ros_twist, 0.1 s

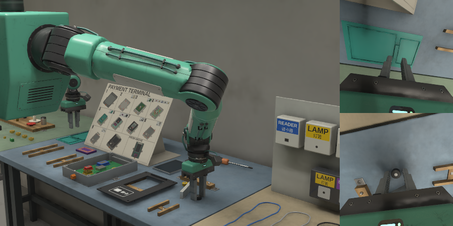R 441 -410 16, 0 0 -100, -100 1 0, 32. L 561 455 68, 0 1 -100, -100 0 0, 23. Base. Camera -654 -1344 638, 70 68 -23, 70 -72 0

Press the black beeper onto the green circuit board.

right_twist: {linear: {x: 0.000, y: 0.000, z: 0.000}, angular: {x: 0.00, y: 0.00, z: 0.00}}
right_gripper: {position: 0.000}
left_twist: {linear: {x: 0.000, y: 0.000, z: 0.000}, angular: {x: 0.00, y: 0.00, z: 0.00}}
left_gripper: {position: 0.023}
cmd_vel: {linear: {x: 0.000, y: 0.000}, angular: {z: 0.00}}
